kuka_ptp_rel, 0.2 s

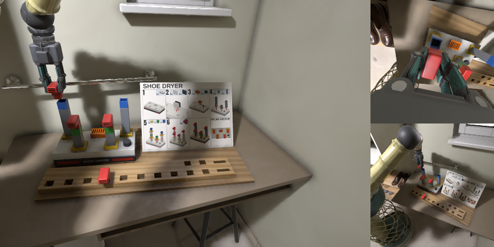R joints 128 7 50 104 -53 -54 42, 657 110 309, 0 0 -100, 48 -88 0, 31. Torso joints 712. Camera 72 -561 633, 83 24 -51, 32 -95 6

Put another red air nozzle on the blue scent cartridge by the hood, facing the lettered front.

PTP_REL {A1 -0.96, A2 -0.71, A3 -0.09, A4 -2.10, A5 0.28, A6 -0.44, A7 -1.02}
GRIP(23.6)
